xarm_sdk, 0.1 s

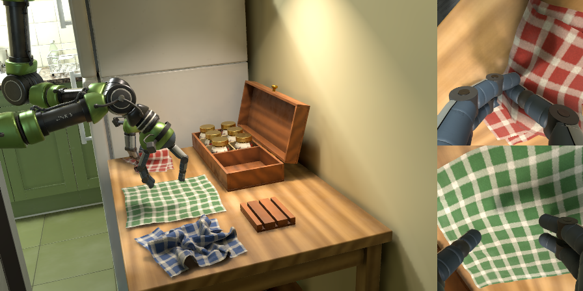R 434 -178 78, 8 -1 -100, -99 14 -8, 63, tips 0 -41 145, 12 39 147, -12 39 147. L 357 143 34, -2 -3 -100, 62 78 -3, 0, tips 0 3 145, 12 2 145, -12 -8 148. Base. Camera 423 -1239 522, 14 93 -33, 98 -17 -7
right.set_servo_cartesian([433.9, -178.5, 78.0, -175.3, 0.0, -98.2])
right.set_gripper_position(423)
right.move_thumb(0.0, -40.7, 145.5)
right.move_index(11.5, 39.1, 146.8)
right.move_middle(-11.5, 39.1, 146.6)
left.set_servo_cartesian([357.4, 142.7, 33.9, -178.1, 0.0, 141.6])
left.set_gripper_position(0)
left.move_thumb(0.0, 3.1, 145.0)
left.move_index(11.5, 1.8, 145.2)
left.move_middle(-11.5, -7.7, 148.2)
base.move(0.0, 0.0, 0.0)

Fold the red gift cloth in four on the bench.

right.set_servo_cartesian([434.0, -178.6, 78.0, -175.3, 0.0, -98.2])
right.set_gripper_position(426)
right.move_thumb(0.0, -40.5, 145.5)
left.set_servo_cartesian([356.4, 148.7, 31.5, -178.1, -0.1, 146.6])
left.move_thumb(0.0, -24.9, 126.0)
left.move_index(11.5, 21.6, 133.1)
left.move_middle(-11.5, 20.3, 133.2)
